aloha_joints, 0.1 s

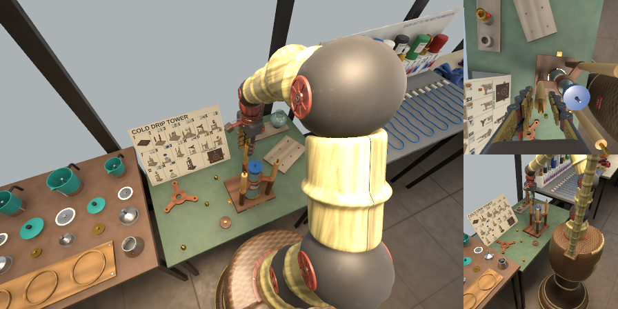R joints 12 -2 32 104 0 46 70, 492 -94 271, 0 0 -100, -99 -15 0, 33. Torso joints 241. Base. Head -23 55. Camera 43 162 961, 53 -22 -82, -39 -92 0
[0.205, -0.034, 0.564, 1.809, 0.003, 0.800, 1.216, 0.25, 0.241, 0.000, 0.000, 0.000, -0.398, 0.957]

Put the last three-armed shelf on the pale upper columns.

[0.205, -0.048, 0.549, 1.808, 0.003, 0.829, 1.215, 0.25, 0.241, 0.000, 0.000, 0.000, -0.399, 0.957]
